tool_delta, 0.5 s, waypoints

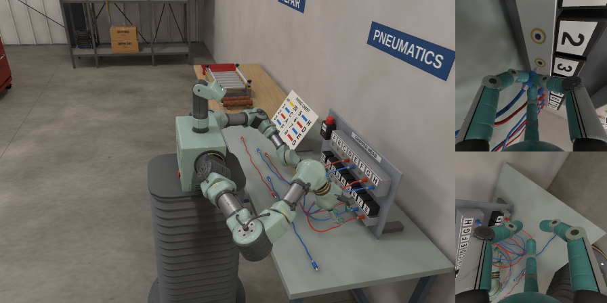R 417 785 896, 60 79 13, -77 61 -16, 32, tips 0 -24 146, 21 12 147, -20 12 147. L 540 1023 1400, 87 46 -20, 50 -75 44, 10, tips 0 11 141, 14 -5 144, -13 -5 143. Base. Camera 1112, 2 52 85, 100 -4 0

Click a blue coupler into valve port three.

R500500500500500500499t500500501i500500500m500500500 L501509512501505496490t500499500i482501491m514503493 B500500500
